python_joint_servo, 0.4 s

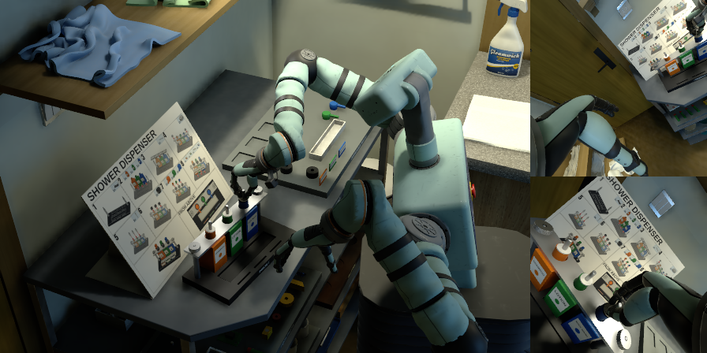R joints 121 41 -83 112 112 -120 153, 496 -14 148, 7 -5 -100, 95 -29 8, 2, tips 13 33 104, 19 47 104, 5 47 105. L joints 130 132 -62 128 156 -120 72, 302 384 315, 0 0 -100, -100 0 0, 81, tips 13 10 103, 18 -89 104, 3 -90 105. Torso joints 160. Base. Camera 203 1411 1329, 13 -78 -61, -99 -15 -2
right.servo_j([2.114, 0.712, -1.448, 1.963, 1.958, -2.099, 2.678])
right.gripper.move(0.002)
right.move_thumb(0.013, 0.033, 0.104)
right.move_index(0.019, 0.047, 0.104)
right.move_middle(0.005, 0.047, 0.105)
left.servo_j([2.271, 2.296, -1.086, 2.237, 2.717, -2.091, 1.259])
left.gripper.move(0.081)
left.move_thumb(0.013, 0.010, 0.103)
left.move_index(0.018, -0.089, 0.104)
left.move_middle(0.003, -0.090, 0.105)
torso.move(0.160)
base.move(0.000, 0.000, 0.000)

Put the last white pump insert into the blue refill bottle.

right.servo_j([2.106, 0.712, -1.452, 1.967, 1.947, -2.094, 2.680])
right.gripper.move(0.000)
right.move_thumb(0.012, 0.035, 0.103)
right.move_middle(0.005, 0.045, 0.104)
